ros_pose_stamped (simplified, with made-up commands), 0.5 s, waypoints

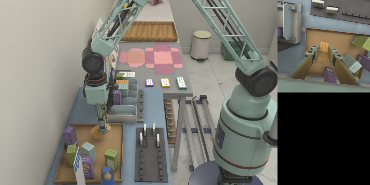R 724 132 91, -6 0 -100, -1 100 0, 33. Camera 556 1067 914, 1 -83 -56, -100 -1 0
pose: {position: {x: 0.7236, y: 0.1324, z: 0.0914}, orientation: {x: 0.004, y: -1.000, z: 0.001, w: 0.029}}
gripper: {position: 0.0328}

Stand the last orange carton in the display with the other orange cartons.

pose: {position: {x: 0.7086, y: 0.1331, z: 0.0918}, orientation: {x: 0.290, y: -0.939, z: 0.055, w: 0.175}}
gripper: {position: 0.0301}
